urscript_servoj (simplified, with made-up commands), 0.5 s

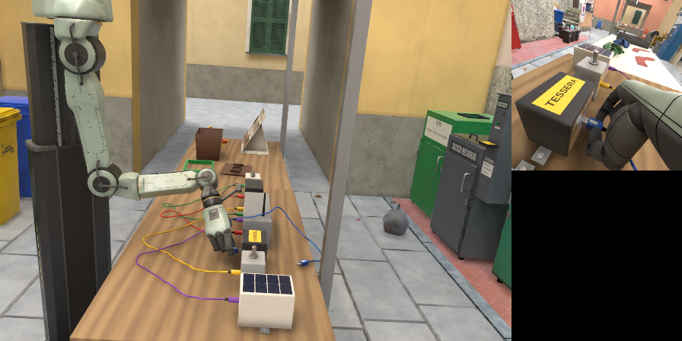R joints -54 2 96 -41 -82 101, 477 316 35, 27 25 -93, 77 -64 4, 4, tips 23 40 128, 24 71 131, 8 55 75, -14 53 66. Torso joints 734. Base. Camera 1423 -451 697, -71 64 -29, 65 76 7
servoj([-0.9505, 0.0370, 1.6794, -0.7222, -1.4339, 1.7637])
rq_move(247)
set_thumb([0.023, 0.040, 0.128])
set_index([0.024, 0.071, 0.131])
set_middle([0.008, 0.055, 0.075])
set_ring([-0.014, 0.053, 0.066])
set_torso([0.734])
set_base([0.000, 0.000, 0.0000])

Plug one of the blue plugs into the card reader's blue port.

servoj([-0.9530, 0.0751, 1.6328, -0.7297, -1.4459, 1.7876])
rq_move(254)
set_thumb([0.027, 0.059, 0.118])
set_index([0.028, 0.053, 0.119])
set_middle([0.008, 0.054, 0.075])
set_ring([-0.014, 0.052, 0.067])
set_base([0.000, 0.000, 0.0002])
